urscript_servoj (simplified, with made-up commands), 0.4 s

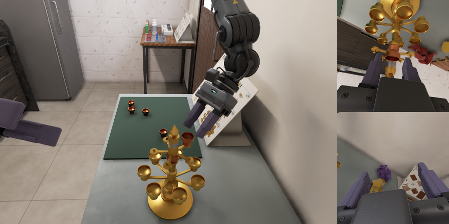R joints -38 12 3 134 -22 -11 -40, 398 -170 430, 89 42 -17, 38 -48 79, 94. L joints 82 29 -133 69 -25 45 -150, 487 162 253, -27 -58 -77, 90 -43 0, 41. Torso joints 725. Base. Camera 651 -263 597, -42 72 -55, 85 52 3
right: servoj([-0.6659, 0.2105, 0.0554, 2.3376, -0.3889, -0.1904, -0.7050])
right: rq_move(0)
left: servoj([1.4343, 0.5123, -2.3206, 1.2100, -0.4278, 0.7813, -2.6217])
left: rq_move(143)
set_torso([0.725])
set_base([0.000, 0.000, 0.0000])

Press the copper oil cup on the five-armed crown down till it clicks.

right: servoj([-0.6662, 0.2095, 0.0545, 2.3348, -0.3880, -0.1884, -0.7075])
left: servoj([1.5331, 0.4795, -2.3066, 1.4153, -0.6093, 0.4055, -2.5546])
set_torso([0.727])
